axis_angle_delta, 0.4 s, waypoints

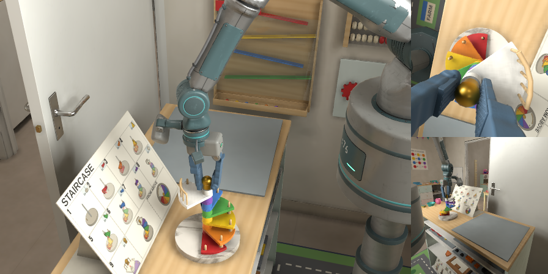R 565 20 199, -7 3 -100, 91 -41 -8, 25. Base. Camera 711 1055 1044, -12 -82 -56, -99 15 -1

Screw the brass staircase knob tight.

position: -0.5 -0.4 -0.4; rotation: 0.00 0.03 -1.00 14.9; gripper: 0.0
base: 0.0 -0.1 0.0
